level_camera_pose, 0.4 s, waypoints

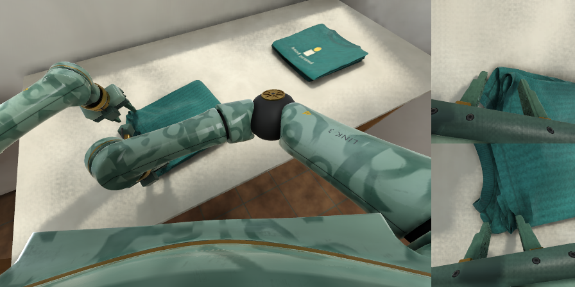R -176 474 165, -3 96 28, 84 -13 53, 42. L -308 465 358, 5 94 34, 83 -23 51, 52. Base. Camera 1309, 0 89 47, 100 0 0
R456618291497596528584487553042 L423616339505594534583477551052 B500500500

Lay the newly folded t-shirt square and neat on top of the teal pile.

R453619289499596529584484552058 L423620339505594535583476551052
